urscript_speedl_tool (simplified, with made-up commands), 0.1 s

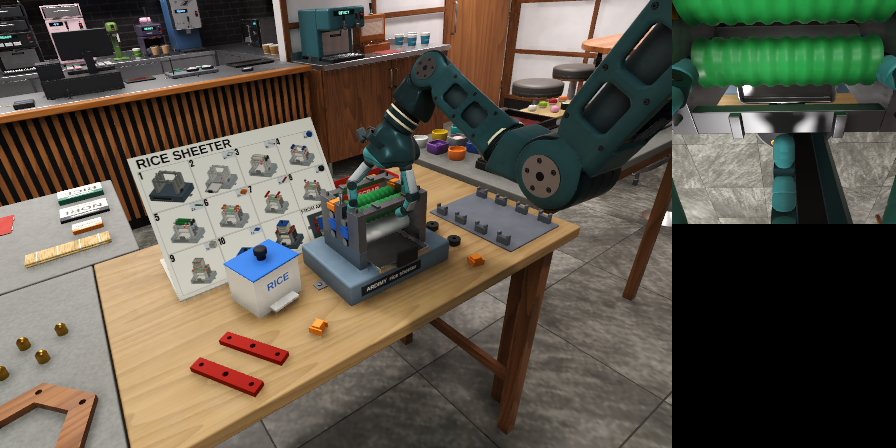R 81 352 689, -1 100 0, 100 1 3, 103, tips 0 -75 151, 69 40 151, -21 12 148. Base. Camera 1311, -3 48 87, 100 7 0

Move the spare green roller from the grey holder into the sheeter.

speedl(in_tool([0.000, 0.000, 0.000, 0.00, 0.00, 0.00]), a=5)
rq_move(103)
set_thumb([-0.010, -0.120, -0.005])
set_index([0.200, 0.060, -0.005])
set_middle([0.000, 0.000, 0.000])
set_base([0.000, 0.000, 0.00])
